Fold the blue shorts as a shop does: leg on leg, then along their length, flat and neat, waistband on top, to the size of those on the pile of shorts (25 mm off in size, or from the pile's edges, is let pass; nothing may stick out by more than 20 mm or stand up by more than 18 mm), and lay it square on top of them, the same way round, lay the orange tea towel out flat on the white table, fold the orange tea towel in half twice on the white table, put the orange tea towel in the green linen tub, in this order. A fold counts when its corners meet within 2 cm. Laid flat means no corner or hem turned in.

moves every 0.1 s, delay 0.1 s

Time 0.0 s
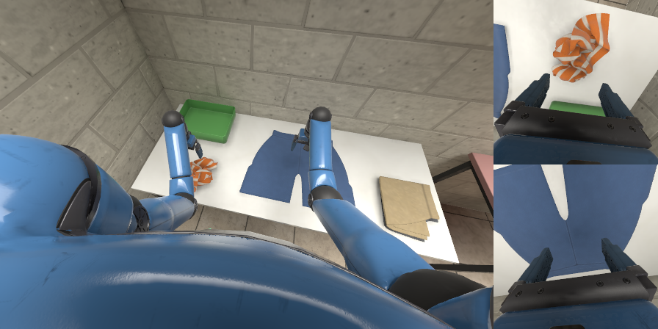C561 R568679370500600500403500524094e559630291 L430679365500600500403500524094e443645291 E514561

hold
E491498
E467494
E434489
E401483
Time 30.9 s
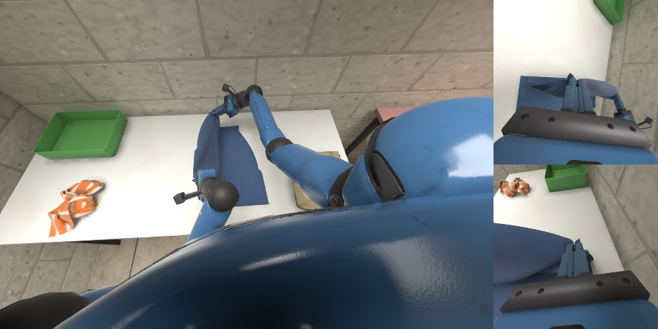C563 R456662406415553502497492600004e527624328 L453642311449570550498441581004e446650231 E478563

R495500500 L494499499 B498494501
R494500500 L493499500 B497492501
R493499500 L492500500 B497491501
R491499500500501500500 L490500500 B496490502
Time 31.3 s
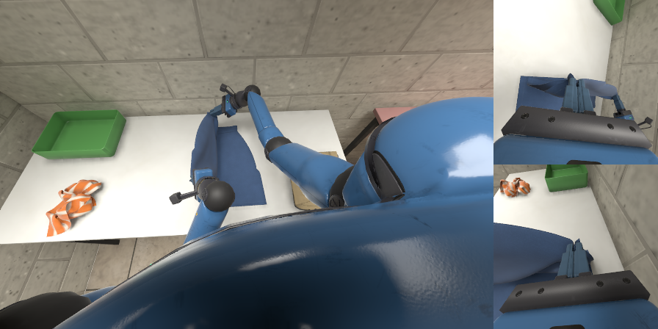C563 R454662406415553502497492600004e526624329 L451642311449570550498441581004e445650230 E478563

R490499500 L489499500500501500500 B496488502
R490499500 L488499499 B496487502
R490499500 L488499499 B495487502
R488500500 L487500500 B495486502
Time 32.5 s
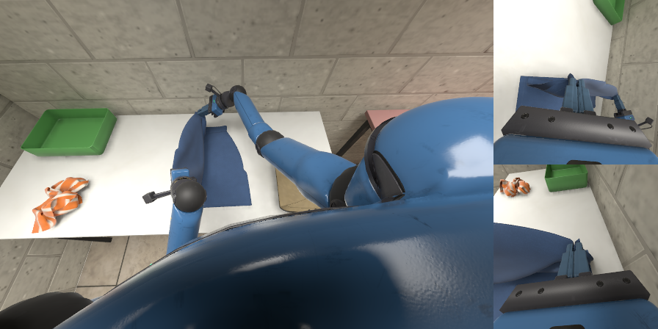C563 R438662407415553504499491600004e518618331 L433642312450570551500441581004e442650222 E478563

R489499500 L488500500500501500500 B495488502
R490499500 L489500500 B496488501
R491499500 L490499500 B497489502
R492500501500501500500 L491499500 B497491502
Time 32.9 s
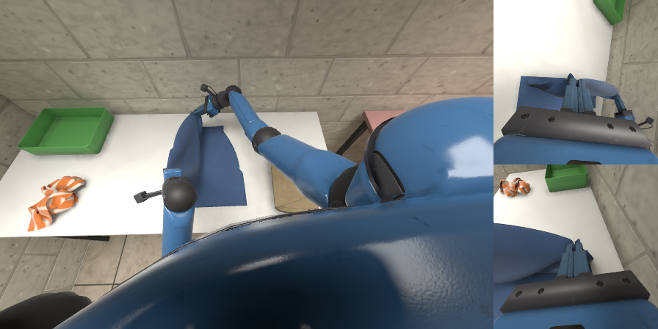C563 R433662407415553504500491600004e515615333 L428642312450570551500441581004e442650221 E478563

R493500501 L493500500 B497492501
R495500500 L494500500 B497493501
R496499500 L495499499 B498495501
R497499499 L496499499 B499497500
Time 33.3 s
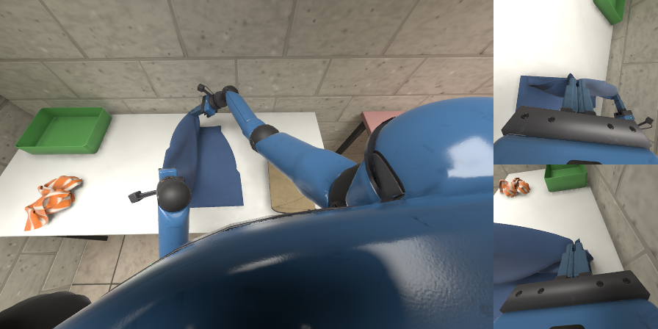C563 R430662407415553505501491600004e513614333 L424642312450570551500441581004e442649220 E478563

hold
hold
hold
hold
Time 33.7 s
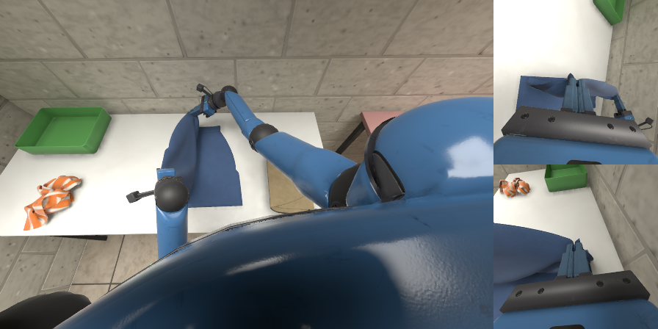C563 R430662407415553505501491600004e512613333 L423642312450570551500441581004e442649220 E478563

hold
hold
R504499500501500502500 L509496499
R507499499502499504500 L518493499501501499500
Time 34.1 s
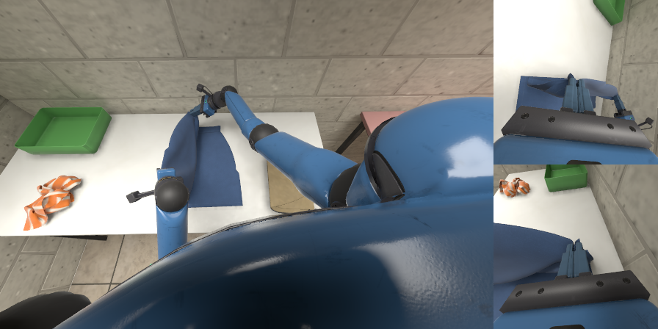C563 R430662407415553505501491600004e512613333 L423642312450570551500441581004e442649220 E478563

R510501499503499506500 L526492499502501498500
R512501500503499507500 L531492499502501498500
R512501500503498507500 L533494499501502498500
R511501499503498507500 L532498500501502497500
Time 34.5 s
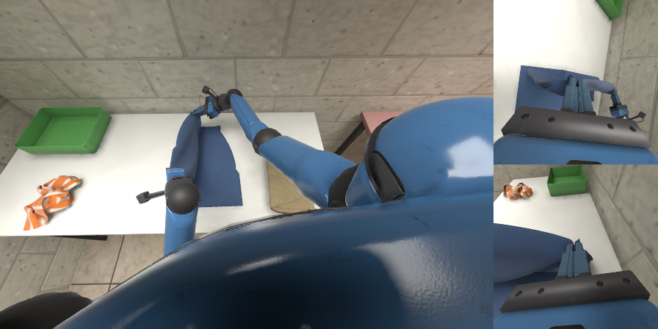C563 R434662407411546506500488599004e516617332 L434639312452570553500439580004e442650223 E478563

R510502500503499507500 L531501500500502497500
R510503500503499507500 L531504499499503496500
R510504499503499506500 L531508499498503496500
R509505499502499505500 L530513499498503496500
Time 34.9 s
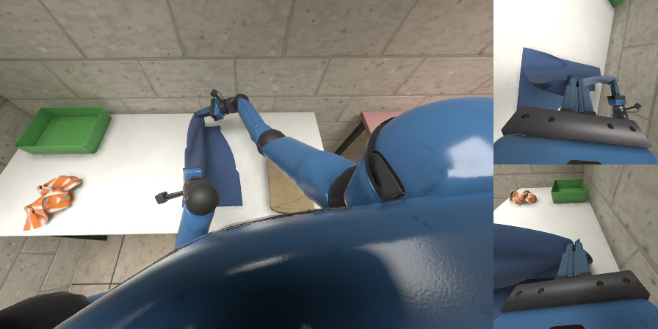C563 R438663407407536506500483599004e519618332 L448639312457572555500439579004e443650227 E478563

R508506499502499505500 L528516499498503496500
R507505500502499505500 L525516500498503496500
R505504500502499504500 L519514500499502496500
R503503500 L514511500499501497500
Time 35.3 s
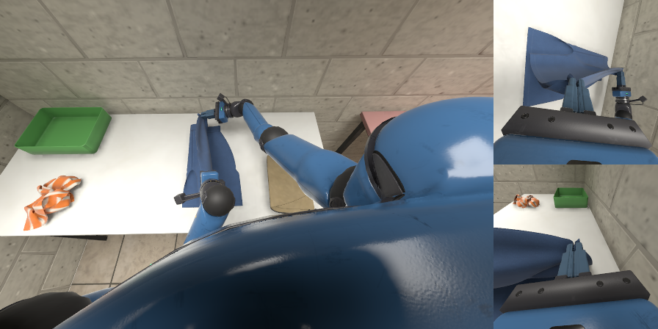C563 R442666406404528505500480598004e521616334 L460646311463576554501442581004e444650228 E478563

R502501499501500501500 L508506499
hold
L500500499
hold
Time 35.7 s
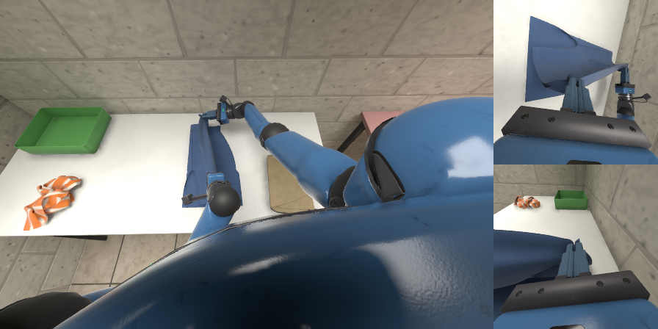C563 R443667406403526505500479598004e521615335 L464649311466577554500443582004e444650228 E478563

hold
hold
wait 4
R494497501501500497500 L491497500500500501500
R488495501503501494500 L481494501501499502500
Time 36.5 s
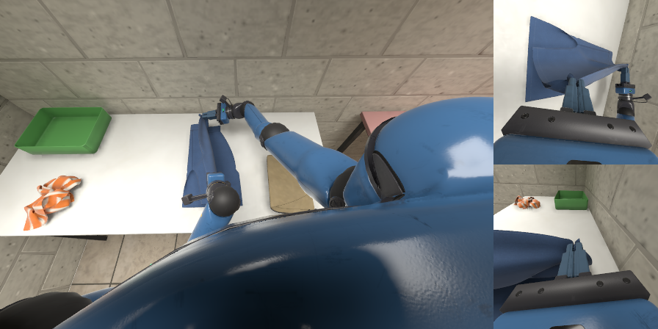C563 R443667406403526505500479598004e521615336 L464649311466577554500443582004e444650228 E478563

R483492501505502492500 L472492502501498503500
R481491500506503491500 L466492503501498503500
R479491500506503490500 L464492503501498503500
R478492501506504490500 L464493502501498504500
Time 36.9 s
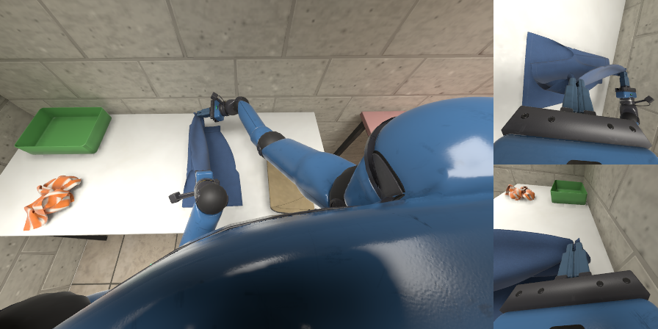C563 R436664407407536509499473596004e519620330 L453646313462575554500442582004e442650226 E478563

R478492501507504490500 L465495503
R477493501508504491500 L465497503500499501500
R476493501509504492500 L465497502
R476493500509504492500 L464497502
